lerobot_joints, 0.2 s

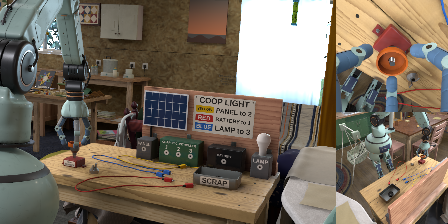R joints -22 40 99 -5 34 100, 464 195 82, 0 -1 -100, 29 -96 1, 59, tips 0 -37 146, 32 19 146, -32 19 146. Torso joints 291. Base. Camera -693 -761 431, 88 45 -15, 47 -88 6
{"j1.pos": -22.1, "j2.pos": 40.2, "j3.pos": 99.4, "j4.pos": -5.3, "j5.pos": 34.3, "j6.pos": 99.7, "grip.pos": 41, "thumb_x.pos": 0.0, "thumb_y.pos": -37.4, "thumb_z.pos": 146.3, "index_x.pos": 32.4, "index_y.pos": 18.8, "index_z.pos": 146.4, "middle_x.pos": -32.0, "middle_y.pos": 18.7, "middle_z.pos": 146.3, "t1.pos": 290.7, "forward.pos": 0.0, "left.pos": 0.0, "turn_left.pos": 0.0}

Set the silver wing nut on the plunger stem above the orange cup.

{"j1.pos": -22.1, "j2.pos": 39.0, "j3.pos": 99.6, "j4.pos": -5.2, "j5.pos": 35.3, "j6.pos": 99.6, "grip.pos": 42, "thumb_x.pos": 0.0, "thumb_y.pos": -37.1, "thumb_z.pos": 146.3, "index_x.pos": 33.1, "index_y.pos": 19.2, "index_z.pos": 146.4, "middle_x.pos": -32.7, "middle_y.pos": 19.2, "middle_z.pos": 146.2, "t1.pos": 290.7, "forward.pos": 0.0, "left.pos": 0.0, "turn_left.pos": 0.0}
